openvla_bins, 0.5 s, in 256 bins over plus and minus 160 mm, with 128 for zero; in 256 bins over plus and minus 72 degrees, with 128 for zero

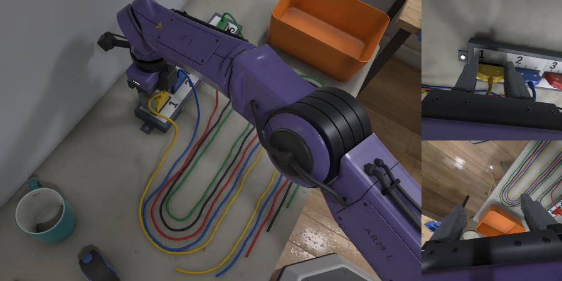R 388 -131 488, -11 43 90, -96 18 -20, 94. L -115 -93 760, -6 45 89, 52 -75 41, 44. Camera 701, 10 -43 -89

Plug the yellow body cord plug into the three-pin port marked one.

128 128 128 128 128 128 255 129 127 125 128 127 128 95
